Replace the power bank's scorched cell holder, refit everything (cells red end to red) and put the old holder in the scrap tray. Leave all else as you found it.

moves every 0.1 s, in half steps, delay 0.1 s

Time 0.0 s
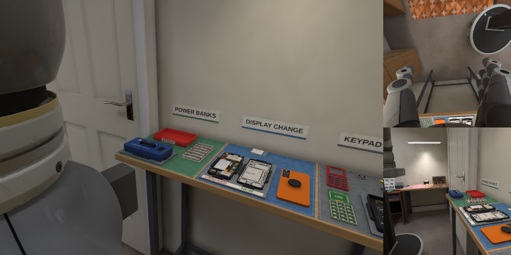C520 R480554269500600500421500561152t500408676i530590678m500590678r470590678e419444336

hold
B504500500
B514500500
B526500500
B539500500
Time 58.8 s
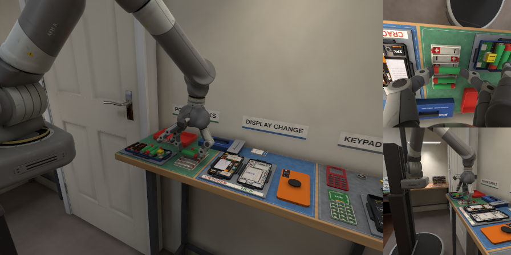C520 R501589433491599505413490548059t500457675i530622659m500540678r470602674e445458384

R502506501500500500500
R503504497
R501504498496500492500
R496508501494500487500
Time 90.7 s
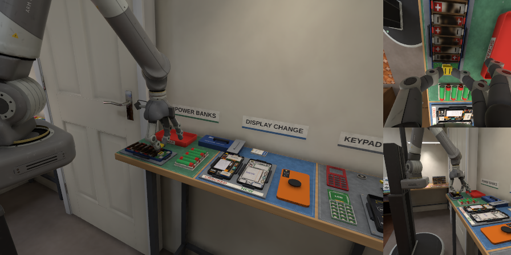C520 R472585439503600505548495587015t500480675i530595676m500518678r470595676e415442400

hold
hold
Ri500514492r500516491
Ri500516491
Ri500516491r500516490
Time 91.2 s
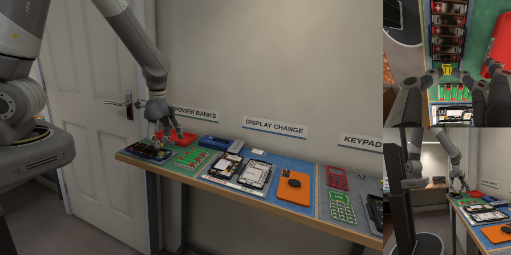C520 R472585439503600505548495587015t500480675i530597675m500518678r470598675e415442400

Ri500515489r500515489
Ri500514489r500515489
Ri500512491
Ri500506496r500507494
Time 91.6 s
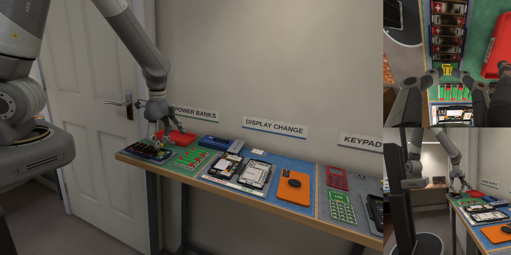C520 R472585439502600505548495587015t500480675i530618662m500518678r470619661e415442400

Ri500504497
hold
hold
R499496516499468502500t500517493i500502498m500474488
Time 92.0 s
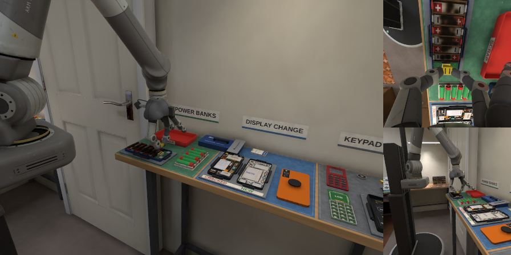C520 R472585439502600505548495587015t500480675i530626656m500518678r470624658e415442400

R495492534499438502500i500502498
R494498542499426502500i500502498e527508496
R494506544499424502500i500502498
R494512542501424503500i500502498
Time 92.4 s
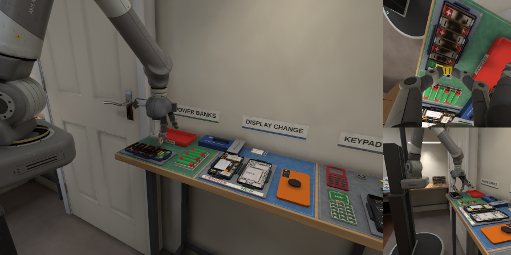C520 R471584446500600504512496599016t500480675i530627655m500519678r470623658e418443400

R494514542501424503500t500511496m500483493
R493516542501424503500
R493518542501424503500
R494522542499424502500
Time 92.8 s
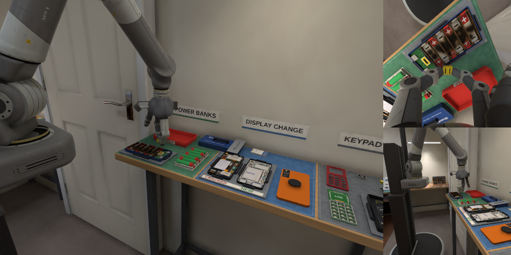C520 R470587455495600503455495589016t500480675i530629653m500520678r470623658e427447401

R493526540499428502500
R494532530502446501500
R498532514502466501500
R498520506500482500500
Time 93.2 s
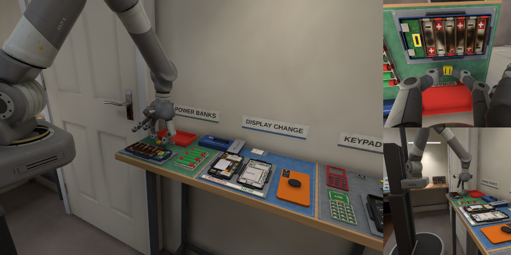C520 R469593463493600500416494554016t500480675i530629653m500520678r470623658e437453405

Rr500503498
Rt500506498
hold
Rt500505499m500486495
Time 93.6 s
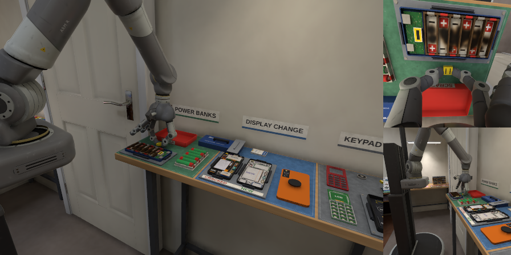C520 R469594464493600499412495547016t500481675i530629653m500520678r470624657e438454406

Rt500502500m500495499r500500501
Rt500499500m500501500
Rt500498500m500502500
Rt500496500m500503499
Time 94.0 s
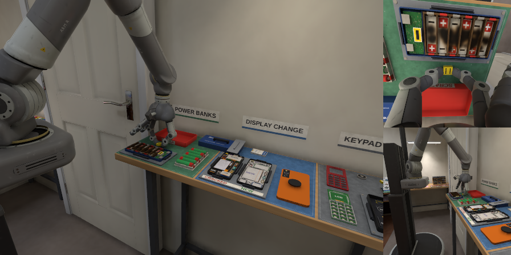C520 R469594464494600499412495547018t500480675i530629653m500521679r470626656e438454406

Rt500495501m500503500
Rt500492502i500498502m500504500
R502506501t500490502i500497503
Rt500489503i500497503m500501500
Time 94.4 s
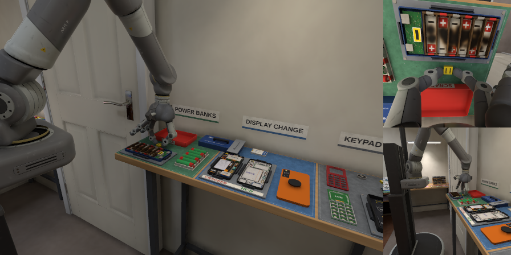C520 R468595464493600499412495547023t500479674i530628653m500525678r470624658e438454406

Rt500488503
Rt500487504
Rt500486504i500499501
Rt500486504
R503504497t500486504
R503500497t500486504
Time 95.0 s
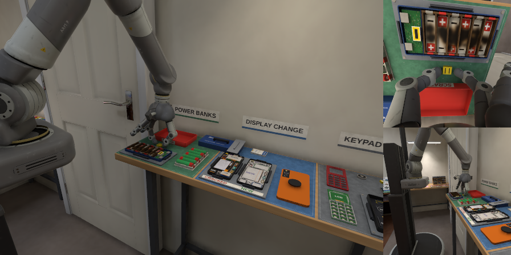C520 R468594464493600499412494547029t500474674i530625657m500527678r470624658e438454406

R503486497t500488503
R501468496
R499454497t500503500
R498452499t500508498
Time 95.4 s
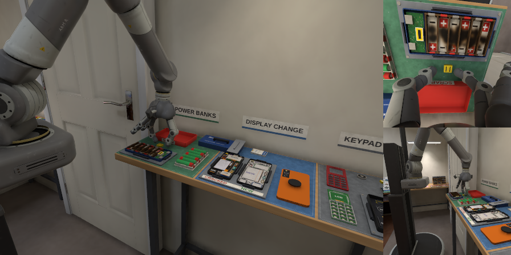C520 R469591464493600499412494547041t500462678i530625657m500527678r470624658e436452404

R500472500t500509498
R502492501
hold
hold
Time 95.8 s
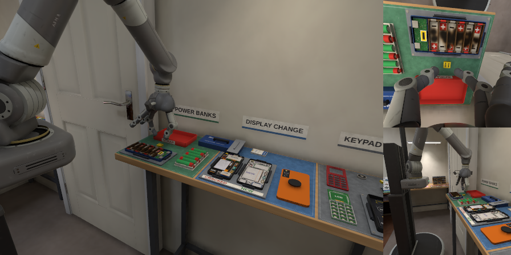C520 R469584464493600499412494548034t500469676i530625657m500527678r470624658e432450403

Rm500501500
Rt500492503m500509502
Rt500471506m500530505
Rt500450504m500547503
Rt500446497m500553497
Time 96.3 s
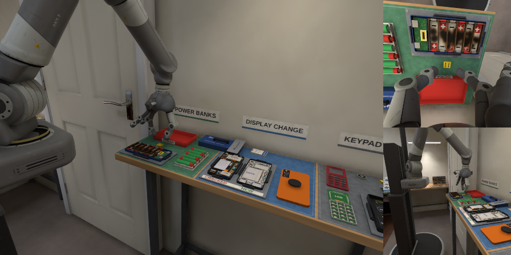C520 R469584464493600499412494548051t500463679i530625657m500537681r470624658e432450403

Rm500537494
Rt500478494
hold
hold
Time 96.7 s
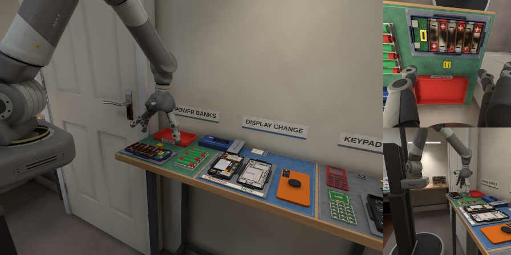C520 R469584464493600499412494548152t500412678i530625657m500588679r470624658e432450403

R498496499t500503499m500496500
R499494497t500511499m500488500
R497494495m500488500
R494496492t500510499m500489500
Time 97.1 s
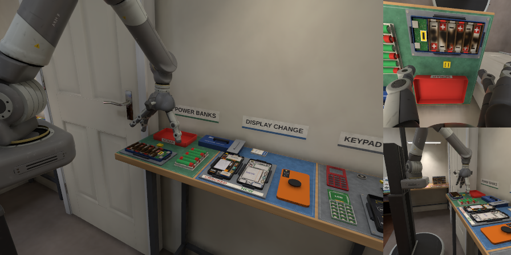C520 R469584464493600499412494548148t500413677i530625657m500584678r470624658e432450402

R492498491t500508500m500489500
R491500489501500498500t500508500m500488500
R490502486t500507500m500489500
R490502484t500507500m500489500
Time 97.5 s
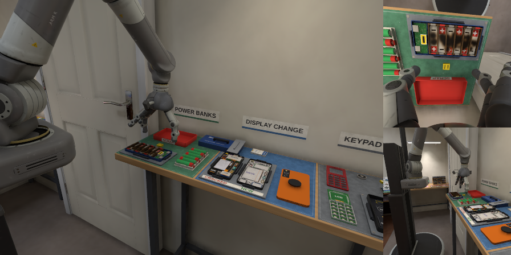C520 R467583462493600500412494548122t500424676i530625657m500569678r470624658e429448401

R489504484t500507500m500488500
R487506483501500498500t500508500m500488500
R485508480t500508499m500488500
R486508479t500509499m500488495
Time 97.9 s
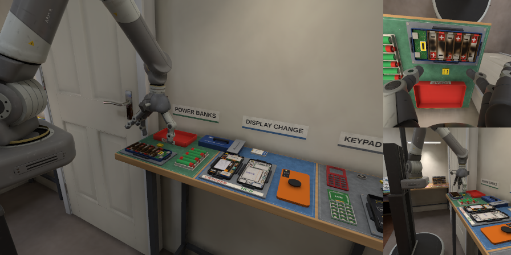C520 R464584458494600500412495548100t500432676i530625657m500555678r470624658e427447400

R487510481t500509499m500488490
R487510481503500499500t500509500m500487484
R485510480t500510500m500488486
R487510481501502498500t500510500m500489492
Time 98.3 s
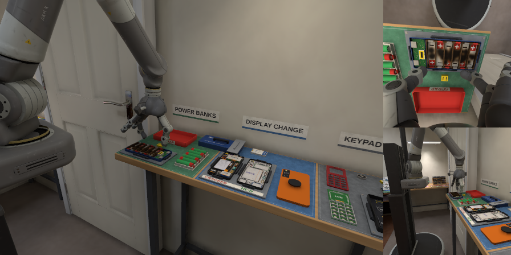C520 R461586454495600501412495548074t500441676i530625657m500539668r470624658e424445399

R489512484t500512493m500497497
R490512486t500512489m500495500
R490512486t500512485m500497500
R491512489t500512487
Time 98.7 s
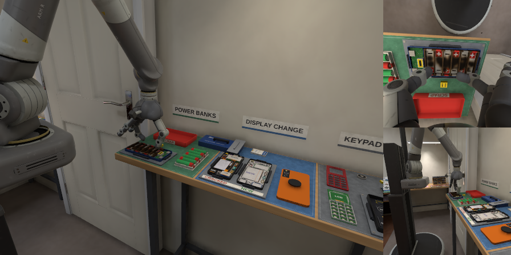C520 R459589450496600501413496548051t500456671i530625657m500530660r470624658e423445398

R494510492501500498500t500510492
R496508494t500507497
R496508494t500496505i500499501m500496498
R497508497t500502503i500497503m500485494r500498502
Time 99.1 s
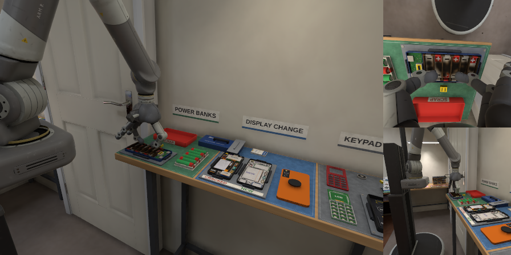C520 R457591448497600501413496548035t500468657i530625657m500527660r470624658e422444398

R500506500t500501499i500500499m500501500r500501499
Rt500510495i500499500m500496499r500500499
Rt500503498i500502498m500508503r500502498
Rr500503497
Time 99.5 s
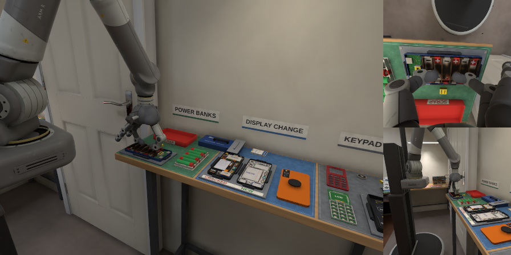C520 R457592448497600501412496548029t500470658i530623658m500522658r470622659e423445398

R500500500
R500512500t500499500
R498524499r500505496
R500518500
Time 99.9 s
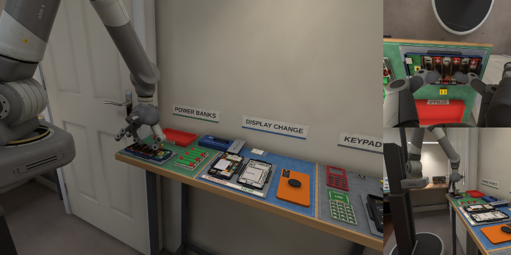C520 R457593448497600501413497548032t500471658i530625657m500526660r470622660e424445398

R500506500r500502498
hold
Rt500498502
Rt500503502m500496500
Rm500495500
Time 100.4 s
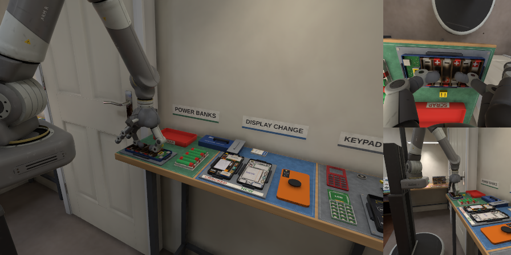C520 R457595448497600501413497548031t500472657i530625657m500527660r470625657e425446399

Rt500504501
Rt500503501m500495500
Rm500495500
Rt500502501m500495500
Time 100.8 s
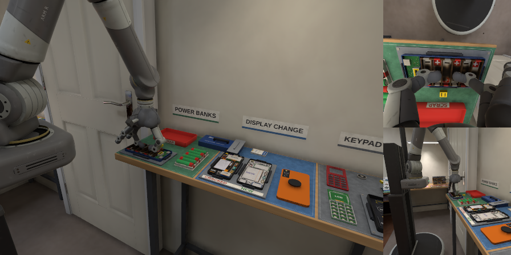C520 R457595448498600501413497548022t500476657i530625657m500522660r470625657e425446399

Rt500503501m500495500
Rt500499501m500499500
Rt500504498i500497503m500491495r500497503
Rt500509495i500493506m500483490r500493506
Rt500513492i500493506m500477485r500493506
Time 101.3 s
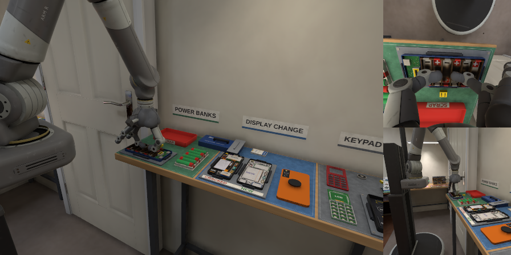C520 R457595448497600501413497548017t500477658i530624657m500518661r470624657e425446399

Rt500513493i500492506r500492506
R498500499t500515492i500492506m500475485r500492506
R498482499i500492506r500492506
R502464501i500492505r500492505
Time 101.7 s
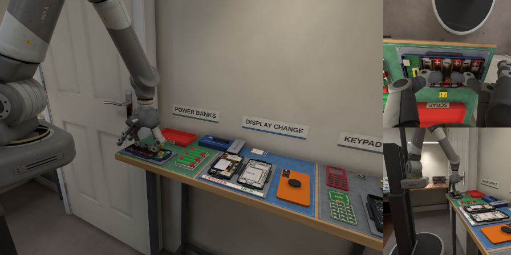C520 R457595448497600501413497548017t500478657i530615665m500518660r470615665e425446399

R510458508i500492505r500492505
R525464519i500492505r500492505
R547476543i500492505r500492505
R565484566
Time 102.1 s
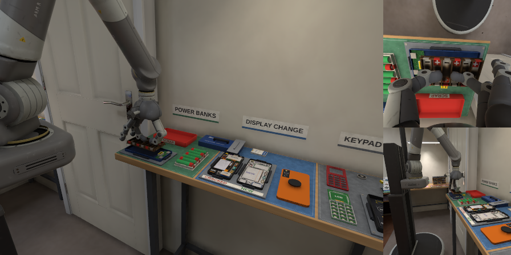C520 R459587450497600502412497548017t500478658i530605671m500518661r470605671e421444397

R572492581
R570496586
R568500588
R562504586e560550541
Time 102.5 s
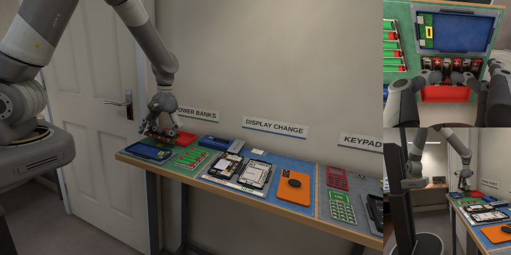C520 R475585466496600501413496548017t500478658i530600675m500518661r470600675e434451404

R544514569
R524518550
R508512526
hold
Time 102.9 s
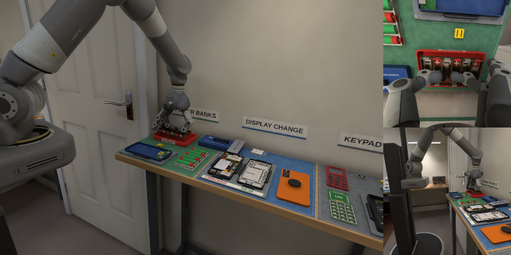C520 R485587481496600501413496548017t500478658i530600675m500518661r470600675e445461412

hold
hold
Ri500508495r500507495
Ri500514492r500513492
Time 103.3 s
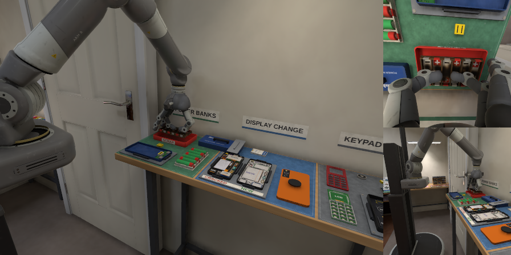C520 R485588482497600501413496548017t500478658i530600675m500518661r470600675e445461413

R500500500i500513491r500513492
Ri500513491r500513491
Ri500511491r500512491
Ri500511491r500511491
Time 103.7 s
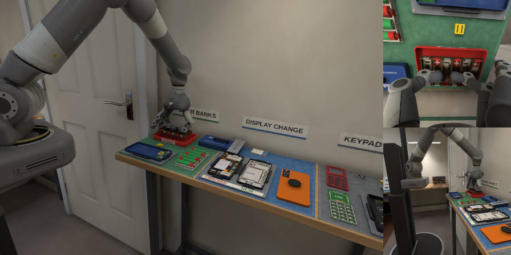C520 R485588482497600501413496548017t500478658i530614666m500518661r470613666e445461413

Ri500508493r500509492
hold
hold
R500516500
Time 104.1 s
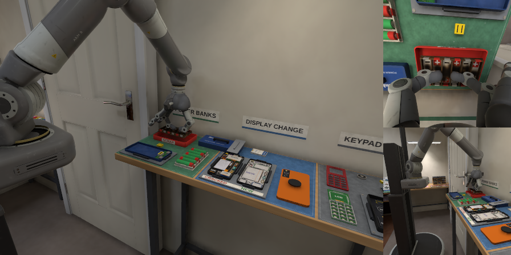C520 R485588482497600501413496548017t500478658i530626656m500518661r470622659e445461413

R499534502502498501500
R499538502
R503530499
R501518498
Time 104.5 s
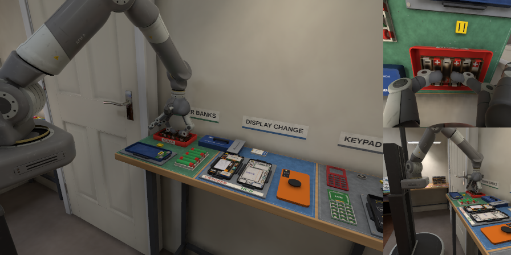C520 R485594482496600502412496548017t500478658i530626656m500518661r470623659e448464414

hold
hold
hold
Rt500508496m500487493r500503498
R500498500t500501500m500499500r500501500
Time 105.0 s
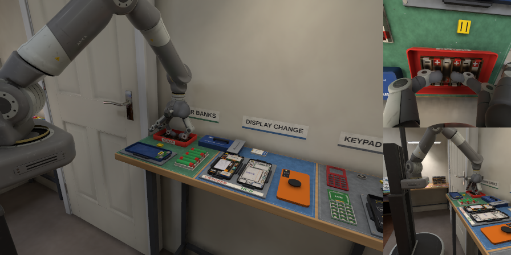C520 R485596482497600502412496548017t500478658i530626656m500518661r470623659e449465414

R500496500t500498500m500501500
R500496500t500497500m500503500r500499501
R500496500t500495500m500505500
R500492500t500493500m500509500r500501499
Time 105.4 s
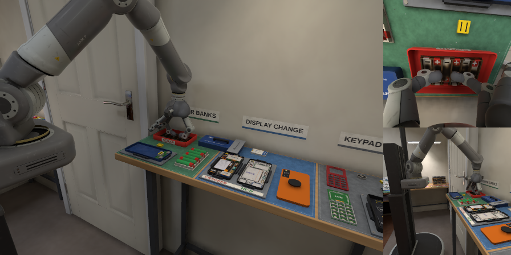C520 R485595482497600502412496547019t500477658i530626656m500519661r470623659e448465414

R500478500t500495500i500499501m500507499
R500462500r500502498
R500452500t500499500
R500454500i500499501r500503497
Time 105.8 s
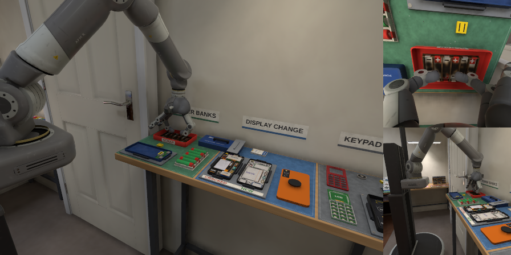C520 R485591482497600502412496547032t500471658i530626656m500527660r470622659e446462413

R500472500
hold
Rr500504496
hold
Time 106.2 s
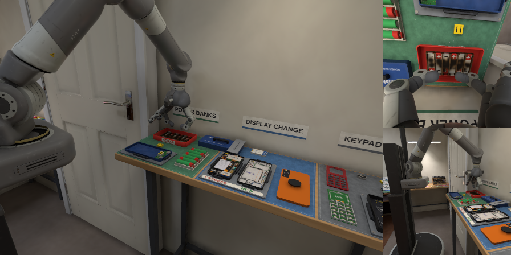C520 R485584482497600502412496547033t500470658i530625657m500527660r470622660e444460411

hold
Rt500493508i500495504m500507507r500499501
Rt500476518i500485511m500527517r500491507
Rt500455520i500474517m500549519r500479514
Rt500447511i500472516m500553510r500472516
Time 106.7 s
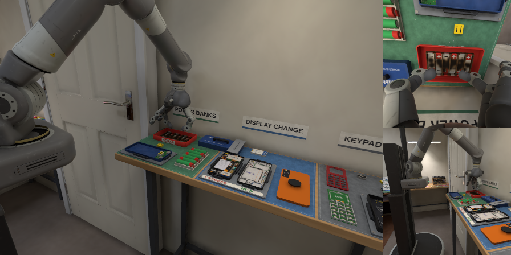C520 R485584482496600502412496548063t500457670i530615664m500544673r470617664e444460412

Rt500463503m500536501
Rt500477497m500517497r500488505
Rt500490497i500496502r500495502
hold
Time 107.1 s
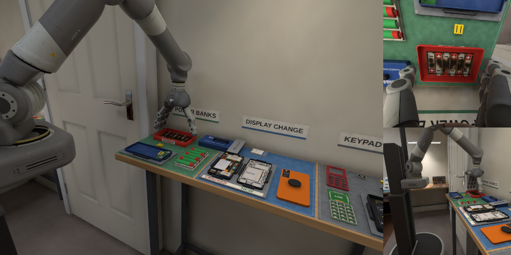C520 R485584482496600502412496548152t500411677i530592677m500589679r470592678e444460412

R501498496500504500500t500502499i500495501m500496500r500495501
R510490476498524499500t500504499i500495500m500495500r500495500
R518482453498546499500i500495500m500495500r500495500
R524486434500562500500t500503500i500496500m500497500r500496500
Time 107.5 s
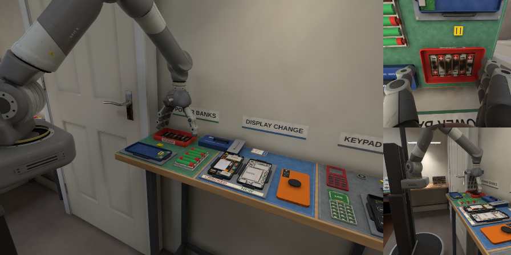C520 R487583479497600502419497558150t500412676i530586679m500585678r470586679e443459411

R530494423500570500500t500507503i500497501m500496501r500497501
R531502424498574499500t500501500i500499500m500499500r500499500
R529506425497574501500t500509503i500496501m500496501r500496501
R527508425497572501500t500519504i500490502m500490502r500490502
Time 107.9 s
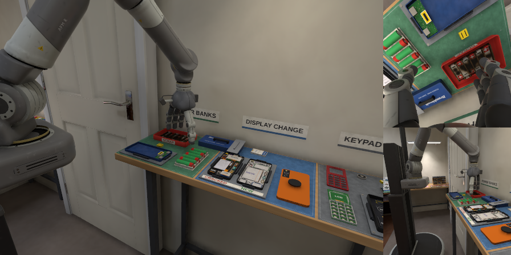C520 R493582462499600503461497592143t500416677i530583679m500582679r470583679e438454406

R530508423498572499500t500502500i500499500m500499500r500499500
R530512423498572499500t500493497i500503498m500504498r500504498
R529518425498570499500i500506498m500506498r500506498
R526524435498564499500m500504499
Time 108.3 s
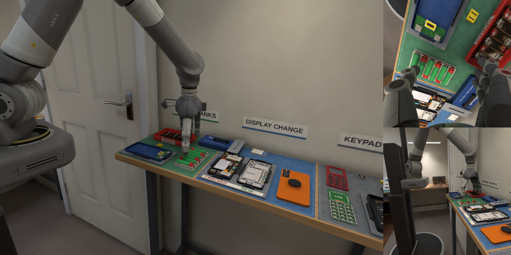C520 R499585445500600502516498599138t500420678i530581679m500581679r470581679e436452403

R522528446498554499500
R512520470498532499500
R503506491
hold
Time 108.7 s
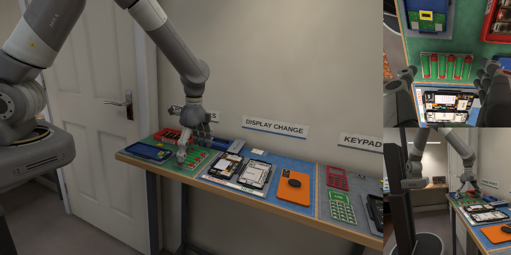C520 R503589436500600501548499588145t500415676i530583678m500583678r470583678e437453402

hold
R499514502
R499530502
R499532502
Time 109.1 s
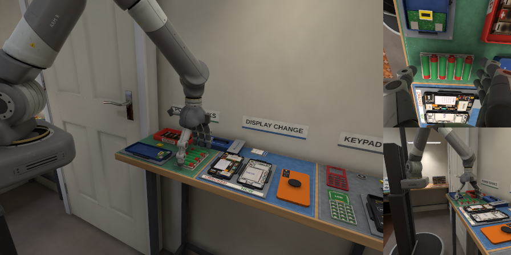C520 R502591436500600501547499588145t500415676i530583678m500583678r470583678e438454402

R500526500
R500514500
hold
hold
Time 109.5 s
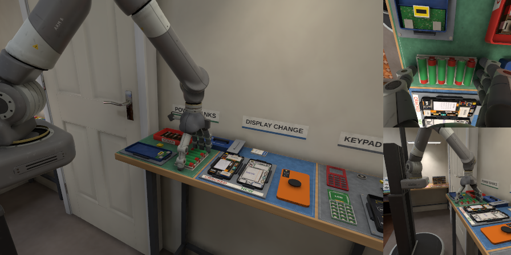C520 R503595436500600500547499588145t500414676i530583678m500583678r470583678e441456404

Rt500506500i500496500m500496500r500496500
Ri500495500m500495500r500495500
Ri500495500m500495500r500495500
Rt500506501i500494500m500494500r500494500
Ri500494500m500494500r500494500
Rt500506501i500494500m500494500r500494500
Rt500501501i500494500m500494500r500494500
Ri500493500m500493500r500499500
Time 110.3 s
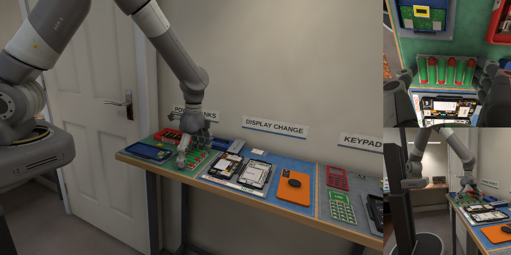C520 R503595436501600501547499588136t500417675i530576677m500576678r470575678e441456403

Ri500493501m500493501
Rt500507502i500497501m500497501r500496501
Rt500515504i500494502m500494502r500492502
Rt500523504i500489502m500490502r500487502
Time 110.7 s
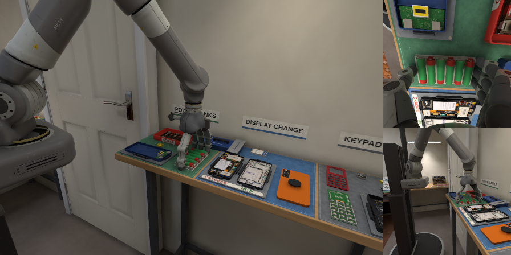C520 R503595436501600501547499588133t500417675i530573677m500573677r470573678e441456403

Rt500525504i500487502m500487502r500487502
R498500499t500525503i500486501m500486501r500486501
R500496500
R500490500
R500484500
